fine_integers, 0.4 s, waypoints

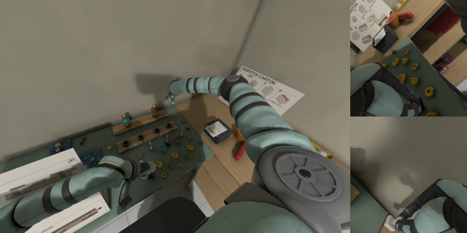R 670 -371 113, 0 -21 -98, 99 -11 2, 0, tips 13 32 104, 15 43 105, 6 37 53. L 295 -60 93, 0 0 -100, -10 99 0, 0, tips 13 -33 104, 14 -44 105, 6 -37 54. Base. Head -30 41. Camera 121 -44 613, 58 -38 -72, -49 -87 5
67036,-37062,11343,22216,19849,-2104,0,1263,3239,10439,1458,4264,10508,570,3695,5322,29478,-5958,9256,-1640,31368,-10,0,1277,-3276,10355,1392,-4366,10514,574,-3743,5364,0,0,0,-5207,7118

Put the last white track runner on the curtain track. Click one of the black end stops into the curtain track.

66997,-37016,21284,22267,19866,-2147,0,1369,4055,10140,1539,3550,10228,567,3694,5382,29548,-5943,13266,-1634,31365,5,0,1369,-3946,10139,1500,-3707,10269,573,-3732,5359,-5,2,-1,-5195,7119
